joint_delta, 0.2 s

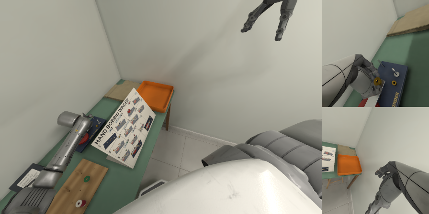R joints -28 91 75 112 101 -98 20, 383 -583 616, 0 0 -100, 100 0 0, 104, tips 9 -10 133, 25 112 135, 7 113 135, -11 113 131. L joints 31 25 -32 81 12 -67 47, 729 251 65, 0 -1 -100, -99 -16 0, 24, tips 15 -29 134, 26 -70 136, 6 -70 135, -10 -45 61. Torso joints 840. Base. Camera 124 -35 736, 59 -29 -76, -45 -90 0

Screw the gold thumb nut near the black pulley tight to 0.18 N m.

L518414534433342371716504t499502500i500497500m500498500r500499500 B500500500
